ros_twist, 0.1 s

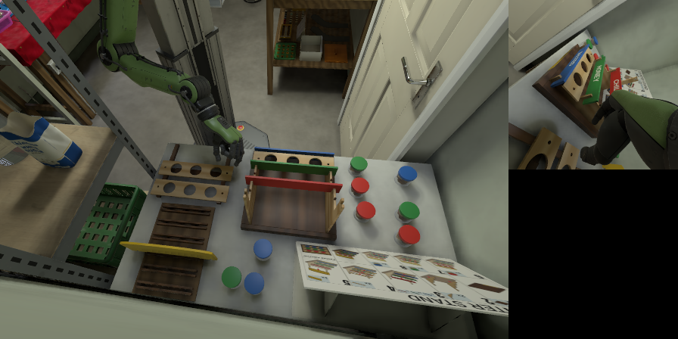R 401 -334 114, 18 -49 -86, 95 32 1, 28, tips 15 17 124, 15 77 125, 6 43 74, -10 40 66. Base. Camera 754 -587 741, -36 37 -85, 78 62 -6

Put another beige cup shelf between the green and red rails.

twist: {linear: {x: -0.174, y: -0.081, z: -0.128}, angular: {x: -0.07, y: 0.03, z: 0.43}}
gripper: {position: 0.028}
thumb: {thumb_x: 0.000, thumb_y: 0.000, thumb_z: 0.000}
index: {index_x: 0.000, index_y: 0.000, index_z: 0.000}
middle: {middle_x: 0.000, middle_y: 0.000, middle_z: 0.000}
ring: {ring_x: 0.000, ring_y: 0.000, ring_z: 0.000}
cmd_vel: {linear: {x: 0.000, y: 0.000}, angular: {z: 0.00}}
